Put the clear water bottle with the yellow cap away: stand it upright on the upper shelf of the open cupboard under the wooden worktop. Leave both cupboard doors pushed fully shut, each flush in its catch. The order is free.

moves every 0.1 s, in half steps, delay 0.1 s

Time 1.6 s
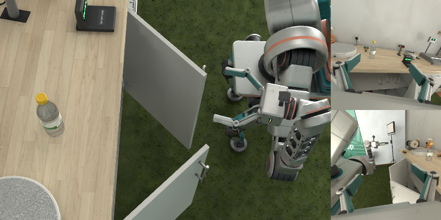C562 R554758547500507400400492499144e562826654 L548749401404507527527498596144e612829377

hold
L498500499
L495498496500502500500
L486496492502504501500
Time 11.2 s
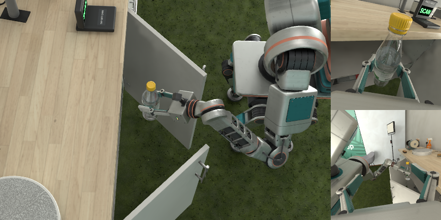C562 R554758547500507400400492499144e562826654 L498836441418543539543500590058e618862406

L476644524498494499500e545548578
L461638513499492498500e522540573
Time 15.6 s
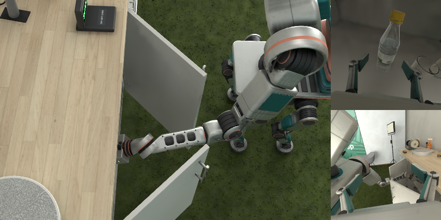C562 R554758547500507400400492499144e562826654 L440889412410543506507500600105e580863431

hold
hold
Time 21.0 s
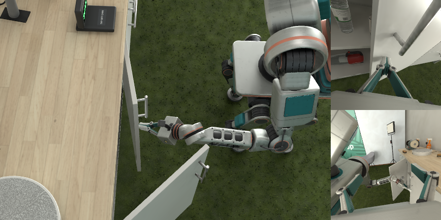C562 R554758547500507400400492499144e562826654 L490895445425555537541494591000e625871422

L408498487
L421498491494496500500
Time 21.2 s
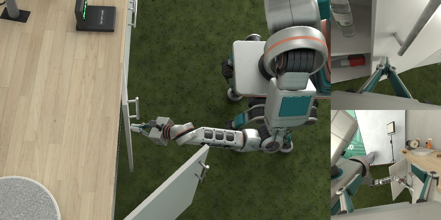C562 R554758547500507400400492499144e562826654 L480895443425556535540496592000e613870422

L437498494
L451498496
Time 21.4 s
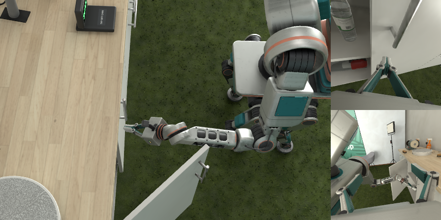C562 R554758547500507400400492499144e562826654 L476895443424556534540497592000e610870422

L459500498496498499500e461496513
L467500498
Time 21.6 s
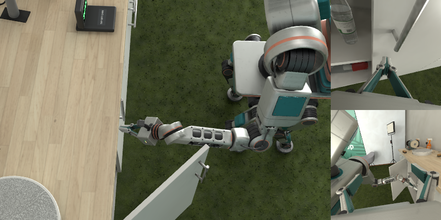C562 R554758547500507400400492499144e562826654 L472894442424556533539498592000e606869422

L475500499
hold
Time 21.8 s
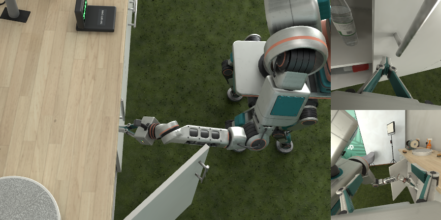C562 R554758547500507400400492499144e562826654 L469894442424557532539499592000e603869423

L492500500
hold
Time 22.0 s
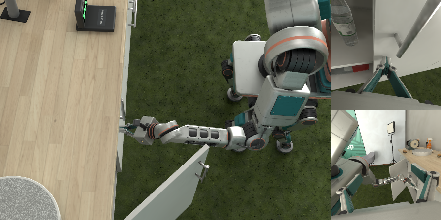C562 R554758547500507400400492499144e562826654 L469894442425557532539499592000e602869424

hold
L527502500
L566506501
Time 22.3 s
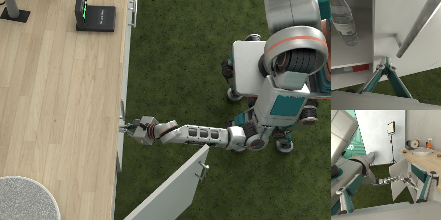C562 R554758547500507400400492499144e562826654 L469894442425557532539499592000e602869423

L610510502
L635508503e635512495
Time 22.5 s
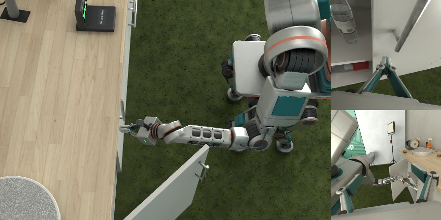C562 R554758547500507400400492499144e562826654 L477895442424557532538499592000e610870422

L646510502500500500500e644506500
L650510502
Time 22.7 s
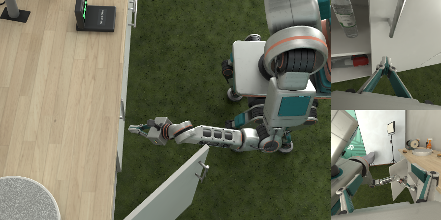C562 R554758547500507400400492499144e562826654 L488896442424557532538499592000e621871422

L650510493499500498500
L651510485
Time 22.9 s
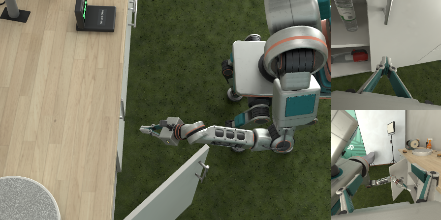C562 R554758547500507400400492499144e562826654 L500897442424557531538499593000e633870422

L649510472e649462497
L646512461501500498500
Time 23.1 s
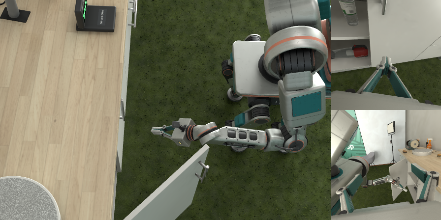C562 R554758547500507400400492499144e562826654 L509897441425558531538499593000e639869422

L640512446501500498500
L635512434499500498500
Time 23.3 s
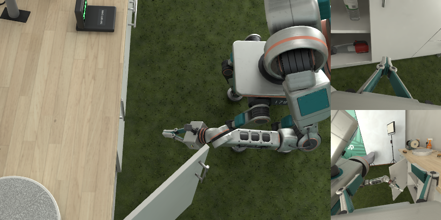C562 R554758547500507400400492499144e562826654 L521898438425558531538499593000e651866422

L626512421499500498500
L620510413499500498500e600422480
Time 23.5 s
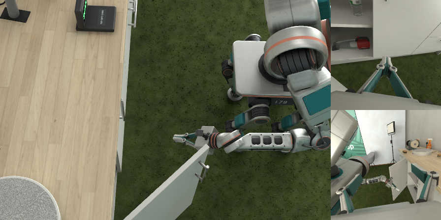C562 R554758547500507400400492499144e562826654 L534900431425559531538499593000e666857420

L616512406499500496500e590424485
L615512403
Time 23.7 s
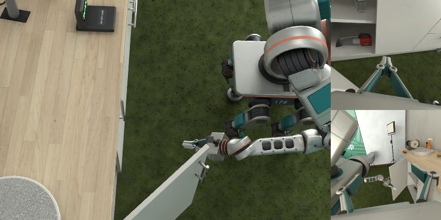C562 R554758547500507400400492499144e562826654 L543901423426560531538499593000e674851418

L612512400499500498500
L608512397499500498500
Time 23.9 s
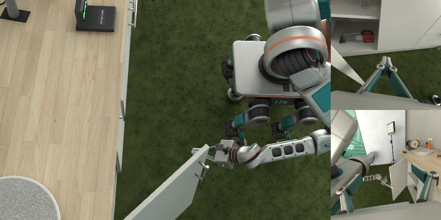C562 R554758547500507400400492499144e562826654 L550901417426560531538499593000e677848418

L594510390499500498500
L575508385499500498500
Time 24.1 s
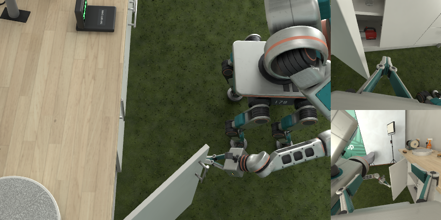C562 R554758547500507400400492499144e562826654 L561903407427561530538499593000e684840417

L541506385499500498500e492480464
L509504388499500498500e468496453
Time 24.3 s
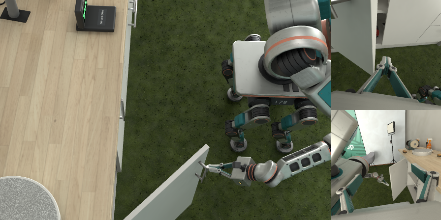C562 R554758547500507400400492499144e562826654 L565903400427562530538499593000e685839416

L476502394
L455500401
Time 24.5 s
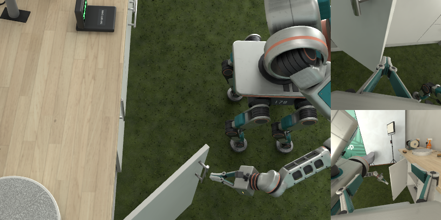C562 R554758547500507400400492499144e562826654 L564903389428562530538499592000e681838410

L440498407
L434498413
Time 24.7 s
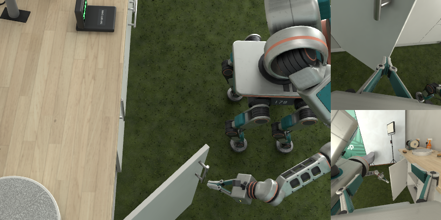C562 R554758547500507400400492499144e562826654 L561903383428562531538499592000e679839408

L427498430
L427498453499498498500
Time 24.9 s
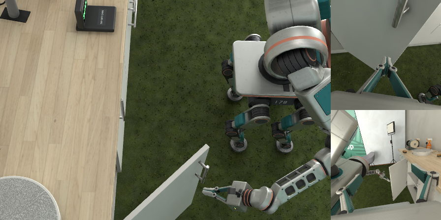C562 R554758547500507400400492499144e562826654 L556903376428562531538499592000e672839402

L429498487
L433498520
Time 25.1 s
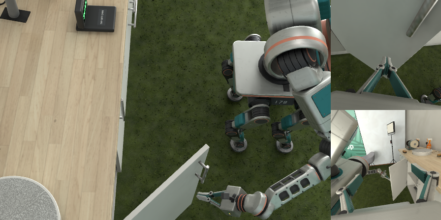C562 R554758547500507400400492499144e562826654 L549903372428563530538499593000e664840396

L436500545
L432498559498500499500e471520500
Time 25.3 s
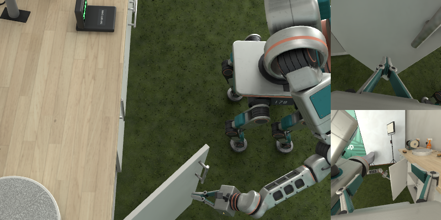C562 R554758547500507400400492499144e562826654 L545903374428563530538499593000e663840396

L425498569
L416500577498500499500
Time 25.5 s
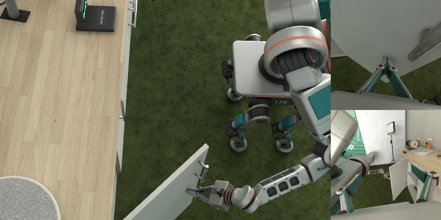C562 R554758547500507400400492499144e562826654 L540903379429563530538499593000e661841395

L409500579
L405498578499500498500
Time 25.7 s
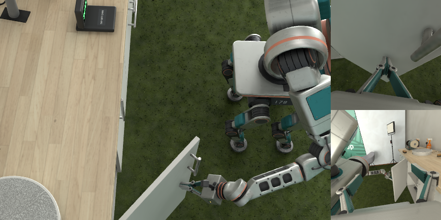C562 R554758547500507400400492499144e562826654 L531903387429564529538499593000e655844395

L401498572
L398498569e421526493
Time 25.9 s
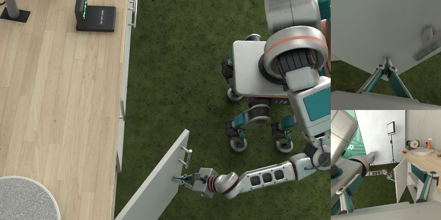C562 R554758547500507400400492499144e562826654 L525903391429564529538499593000e653845394

L395500564e413530499
L394498560498500499500e407532503
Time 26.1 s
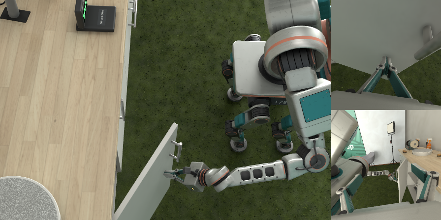C562 R554758547500507400400492499144e562826654 L517903397430565529538499593000e647847393

L390498552499500498500
L389498550
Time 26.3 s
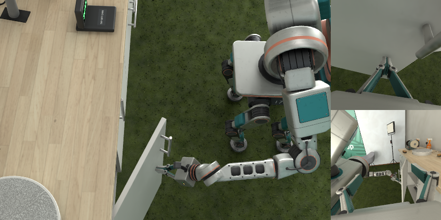C562 R554758547500507400400492499144e562826654 L506903403430565529538499593000e635850393

L387498543
L388498539499498498500
